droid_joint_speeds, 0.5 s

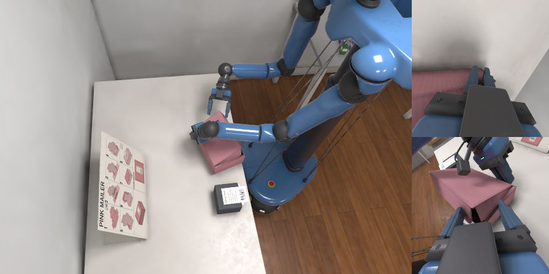R joints 2 -5 103 55 -79 -63, 472 -53 914, 30 79 -53, 89 -44 -15, 81. L joints -13 21 73 21 -74 26, 607 16 851, 25 -42 -87, 21 -86 47, 14. Torso joints 724. Base. Camera 761 772 2180, -14 -48 -87, -98 19 5

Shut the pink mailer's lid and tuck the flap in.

[-0.05, -0.16, 0.01, 0.19, 0.49, -0.91, 0.15, 0.00, 0.00, 0.00, 0.00, 0.00, 0.00, 0.85, 0.000, 0.000, 0.000, 0.000]
